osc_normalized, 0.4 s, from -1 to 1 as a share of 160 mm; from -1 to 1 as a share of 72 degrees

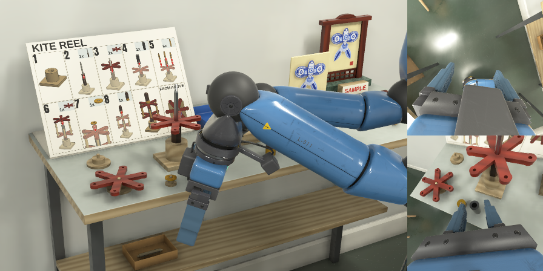R 573 -259 75, 61 -35 -71, -49 -87 -1, 42. L 561 171 155, 26 -4 -97, -14 -99 0, 94. Base. Camera 525 1033 675, 2 -92 -40, -100 -3 1

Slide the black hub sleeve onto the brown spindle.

[0.069, -0.035, -0.144, 0.000, 0.000, 0.000, 0.10, 0.000, 0.000, 0.000, 0.000, 0.000, 0.000, -1.00, 0.000, 0.000, 0.000]
